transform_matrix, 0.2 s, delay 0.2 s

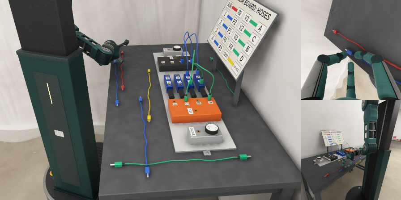R 255 -89 47, 70 18 -69, -67 -17 -72, 25, tips 0 -21 152, 17 10 152, -18 11 152. Base. Camera -944 -703 647, 79 27 -54, 32 -95 0
matrix: 0.248 -0.674 0.696 0.255 -0.969 -0.171 0.180 -0.089 -0.002 -0.719 -0.695 0.047; gripper: 0.025; thumb: 0.000 -0.021 0.152; index: 0.017 0.010 0.152; middle: -0.018 0.011 0.152
base: 0.000 0.000 0.000

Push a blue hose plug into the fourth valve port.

matrix: 0.254 -0.676 0.691 0.268 -0.967 -0.175 0.184 -0.083 -0.004 -0.716 -0.699 0.036; thumb: 0.000 -0.020 0.152; index: 0.017 0.010 0.151; middle: -0.019 0.010 0.152
base: 0.000 0.000 0.001
